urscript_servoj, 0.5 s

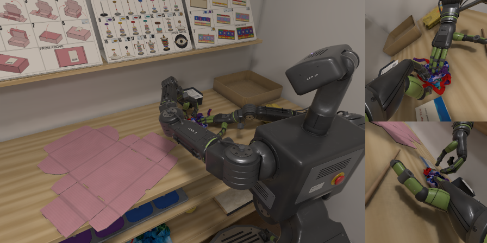R joints 56 35 -71 101 45 -42 19, 530 -25 721, 22 17 -96, 64 72 27, 96, tips 120 35 37, 26 140 101, 4 151 104, -17 140 102, -24 37 55. L joints 82 16 -74 40 108 -77 -58, 616 83 802, -8 -2 -100, -18 98 0, 22, tips 15 -28 124, 24 -65 125, 7 -66 125, -10 -40 66, -21 -39 60. Torso joints 264. Base. Camera -291 546 1466, 75 -34 -57, -40 -91 2
servoj([0.9765, 0.6155, -1.2366, 1.7565, 0.7904, -0.7401, 0.3245]) # right
rq_move(1) # right
set_thumb([0.120, 0.035, 0.037]) # right
set_index([0.026, 0.140, 0.101]) # right
set_middle([0.004, 0.151, 0.104]) # right
set_ring([-0.017, 0.140, 0.102]) # right
set_little([-0.024, 0.037, 0.055]) # right
servoj([1.4348, 0.2791, -1.2860, 0.7038, 1.8869, -1.3380, -1.0121]) # left
rq_move(196) # left
set_thumb([0.015, -0.028, 0.124]) # left
set_index([0.024, -0.065, 0.125]) # left
set_middle([0.007, -0.066, 0.125]) # left
set_ring([-0.010, -0.040, 0.066]) # left
set_little([-0.021, -0.039, 0.060]) # left
set_torso([0.264])
set_base([0.000, 0.000, 0.0000])

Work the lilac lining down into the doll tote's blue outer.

servoj([0.9787, 0.6123, -1.2400, 1.7515, 0.7958, -0.7443, 0.3213]) # right
rq_move(2) # right
set_index([0.026, 0.139, 0.101]) # right
set_middle([0.004, 0.149, 0.105]) # right
set_ring([-0.016, 0.140, 0.103]) # right
servoj([1.4276, 0.2704, -1.3210, 0.7386, 1.9132, -1.3227, -1.0217]) # left
rq_move(195) # left
set_thumb([0.016, -0.027, 0.124]) # left
